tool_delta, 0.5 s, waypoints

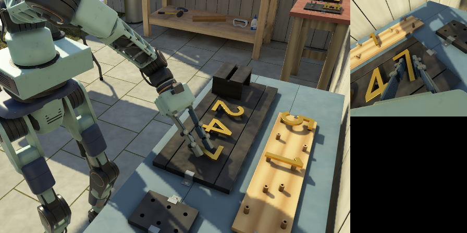R 76 595 658, 50 64 -58, -75 0 -66, 28. Base. Camera 633, 0 60 80, 100 0 0

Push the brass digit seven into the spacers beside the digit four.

R518500483500500500540 B500500500
